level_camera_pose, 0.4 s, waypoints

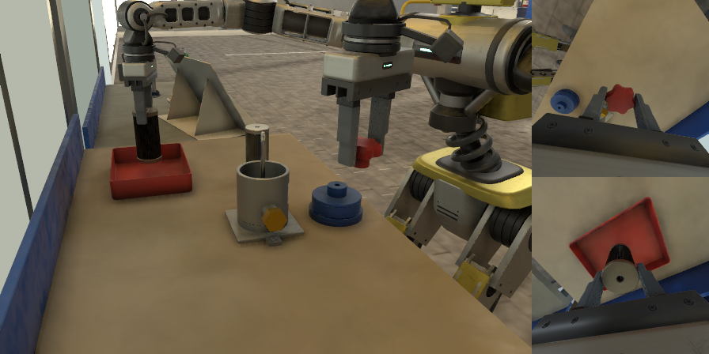R -268 265 1002, 0 100 0, 2 0 -100, 55. L 120 187 539, 0 100 0, -75 0 -66, 45. Base. Camera 417, 0 38 92, 100 -1 0
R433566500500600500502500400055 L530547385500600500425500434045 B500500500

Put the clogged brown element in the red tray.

R433577500500600500502500400080 L530547385500600500425500434035
